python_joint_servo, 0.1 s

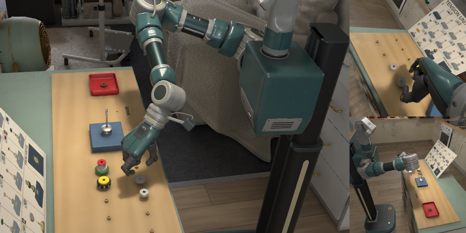R joints 108 14 -111 119 -122 57 -95, 423 139 54, 0 0 -100, 82 58 0, 26, tips 16 18 106, 17 75 107, 6 44 74, -10 40 66, -22 39 59. Torso joints 634. Base. Camera 504 1054 894, -14 -80 -58, -99 13 7
arm.servo_j([1.883, 0.239, -1.938, 2.082, -2.137, 1.003, -1.661])
arm.gripper.move(0.026)
arm.move_thumb(0.016, 0.018, 0.106)
arm.move_index(0.017, 0.075, 0.107)
arm.move_middle(0.006, 0.044, 0.074)
arm.move_ring(-0.010, 0.040, 0.066)
arm.move_little(-0.022, 0.039, 0.059)
torso.move(0.634)
base.move(0.000, 0.000, 0.000)

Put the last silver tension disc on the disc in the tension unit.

arm.servo_j([1.868, 0.239, -1.948, 2.082, -2.160, 1.002, -1.653])
arm.move_thumb(0.015, 0.018, 0.107)
arm.move_middle(0.006, 0.044, 0.073)
arm.move_little(-0.021, 0.039, 0.059)
